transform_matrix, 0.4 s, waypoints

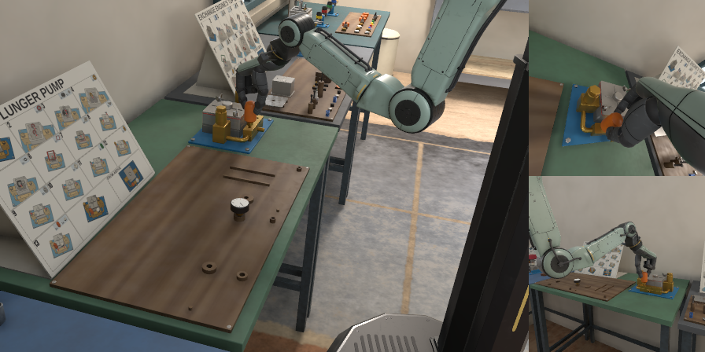R 520 -316 903, 1 0 -100, 70 -71 1, 15, tips 20 32 148, 20 78 150, 8 54 76, -14 52 68. Base. Camera 496 1088 1458, -2 -88 -48, -100 -1 6
matrix: 0.712 0.702 0.011 0.520 0.702 -0.712 0.000 -0.316 0.007 0.008 -1.000 0.903; gripper: 0.015; thumb: 0.020 0.032 0.148; index: 0.020 0.078 0.150; middle: 0.008 0.054 0.076; ring: -0.014 0.052 0.068
base: 0.000 0.000 0.000

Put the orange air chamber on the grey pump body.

matrix: 0.712 0.702 0.011 0.521 0.702 -0.712 -0.001 -0.315 0.008 0.008 -1.000 0.901; gripper: 0.017; thumb: 0.020 0.030 0.149; index: 0.020 0.079 0.150
